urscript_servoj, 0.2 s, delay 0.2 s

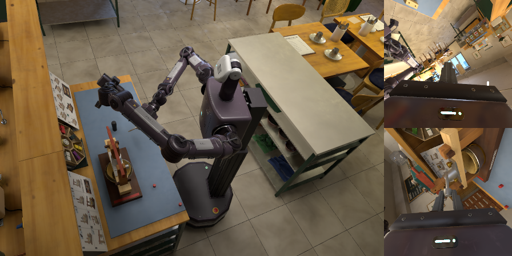R joints 42 75 -71 131 1 -7 3, 473 -70 270, 61 75 -25, -52 14 -84, 19. L joints 114 18 -92 64 -31 54 48, 582 -128 571, -7 -91 -41, 74 -32 60, 0. Torso joints 738. Base. Camera 481 858 1490, -20 -58 -79, -98 15 13
servoj([0.7376, 1.3012, -1.2465, 2.2892, 0.0203, -0.1163, 0.0547]) # right
rq_move(212) # right
servoj([1.9957, 0.3194, -1.6118, 1.1166, -0.5437, 0.9368, 0.8337]) # left
rq_move(255) # left
set_torso([0.738])
set_base([0.000, 0.000, 0.0000])

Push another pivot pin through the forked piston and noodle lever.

servoj([0.7711, 0.9664, -1.2721, 2.1820, 0.0769, -0.1390, -0.4241]) # right
rq_move(255) # right
servoj([1.8895, 0.4390, -1.7539, 1.1414, -0.4281, 1.0609, 0.5136]) # left
rq_move(254) # left
